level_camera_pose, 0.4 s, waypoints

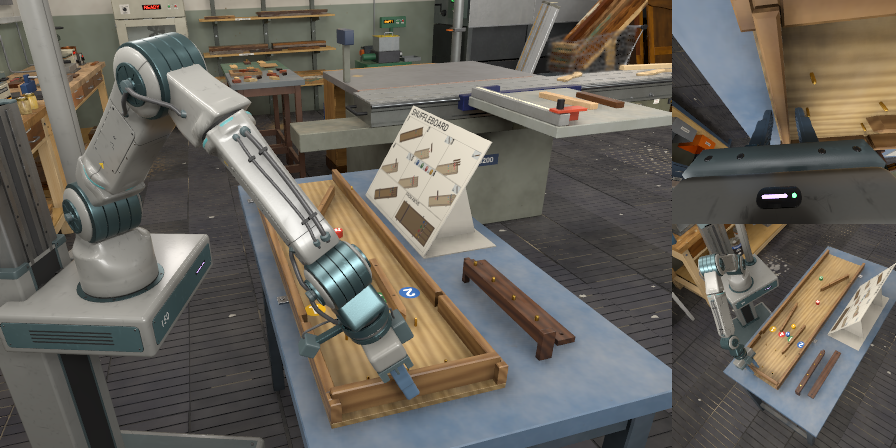R 85 527 578, 42 90 12, -26 0 96, 32. Base. Camera 1419, -1 42 91, 100 3 0
R521632394542590512474500596032 B500500500

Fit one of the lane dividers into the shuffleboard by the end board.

R521622395542590512474500596032
